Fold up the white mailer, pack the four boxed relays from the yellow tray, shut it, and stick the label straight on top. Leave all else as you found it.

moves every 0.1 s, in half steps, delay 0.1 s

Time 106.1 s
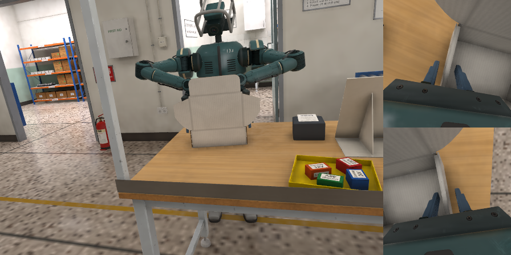C517 R490589542495593463400498509038e435519604 L549588536499593462400502508039e621526575

R495412538507500497500 L514406533504500503500
R490426563511500498500 L526418556506500501500
R485436578515500497500 L535428568508500500500
R481444588517500497503e467468544 L538434575511498498505
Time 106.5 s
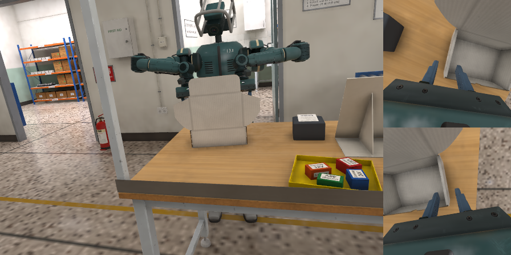C517 R489570552497594467400500508038e429510610 L553568544497594465400500509043e627517577

R480448592518500500500e469472545 L540436577511498498500
R482450592518500500500e471476545 L542434578510500500500
R482450590518500500500e473478546 L542434578510500500500
R480448590518500500500 L539440571509500498500
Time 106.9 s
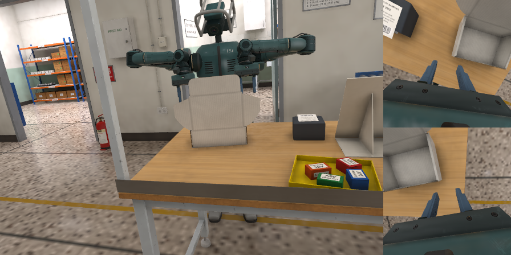C517 R485560569498597477400500508041e422504620 L560556559497595470400500509048e636510582

R480448592518500500500 L524464545
R483452586516500499500 L509488516504500499503
R490472553511500498500
R496492520506500499500
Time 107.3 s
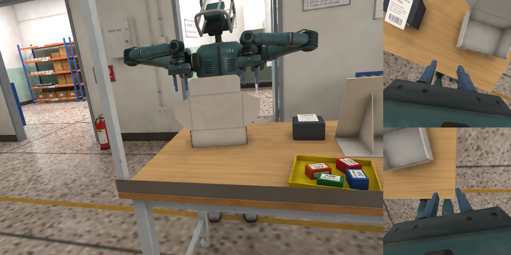C517 R481548589499599489400500508041e417501630 L566547569498597474400500509051e641506586

hold
hold
hold
hold
B500500498
